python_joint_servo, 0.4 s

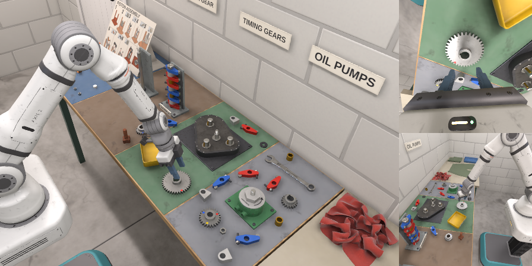R joints 7 38 119 -57 17 100, 560 -117 83, 20 -27 -94, 80 60 0, 51. Torso joints 558. Base. Camera 123 -790 1009, 45 58 -68, 79 -61 1
arm.servo_j([0.125, 0.663, 2.069, -0.991, 0.295, 1.748])
arm.gripper.move(0.051)
torso.move(0.558)
base.move(0.000, 0.000, 0.000)

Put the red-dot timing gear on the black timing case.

arm.servo_j([0.123, 0.694, 2.060, -1.058, 0.284, 1.809])
